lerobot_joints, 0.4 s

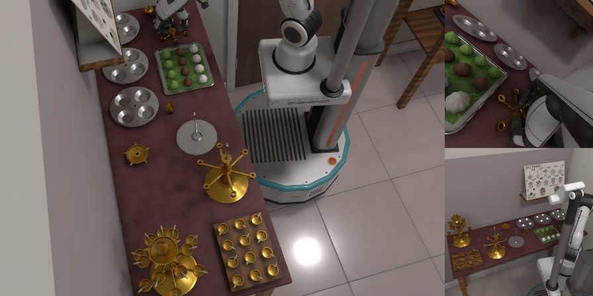R joints 39 21 121 63 37 -125, 542 -223 -2, 4 0 -100, 97 25 4, 14, tips 24 40 154, 25 89 157, 9 62 92, -14 58 82, -31 58 75. Torso joints 453. Base. Camera 413 1077 1358, -3 -47 -88, -100 7 0
{"j1.pos": 38.5, "j2.pos": 21.4, "j3.pos": 121.5, "j4.pos": 62.8, "j5.pos": 36.6, "j6.pos": -124.7, "grip.pos": 10, "thumb_x.pos": 23.9, "thumb_y.pos": 39.7, "thumb_z.pos": 154.5, "index_x.pos": 25.4, "index_y.pos": 88.7, "index_z.pos": 156.6, "middle_x.pos": 9.3, "middle_y.pos": 61.7, "middle_z.pos": 92.1, "ring_x.pos": -14.1, "ring_y.pos": 57.6, "ring_z.pos": 82.3, "little_x.pos": -30.5, "little_y.pos": 57.8, "little_z.pos": 74.6, "t1.pos": 452.5, "forward.pos": 0.0, "left.pos": 0.0, "turn_left.pos": 0.0}

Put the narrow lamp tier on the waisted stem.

{"j1.pos": 39.6, "j2.pos": 21.6, "j3.pos": 117.2, "j4.pos": 50.4, "j5.pos": 45.6, "j6.pos": -124.9, "grip.pos": 0, "thumb_x.pos": 25.7, "thumb_y.pos": 55.7, "thumb_z.pos": 149.3, "index_x.pos": 27.8, "index_y.pos": 74.0, "index_z.pos": 150.0, "middle_x.pos": 9.3, "middle_y.pos": 64.4, "middle_z.pos": 88.8, "ring_x.pos": -14.3, "ring_y.pos": 60.1, "ring_z.pos": 79.4, "little_x.pos": -30.7, "little_y.pos": 59.2, "little_z.pos": 72.6, "t1.pos": 452.6, "forward.pos": 0.0, "left.pos": 0.0, "turn_left.pos": 0.0}
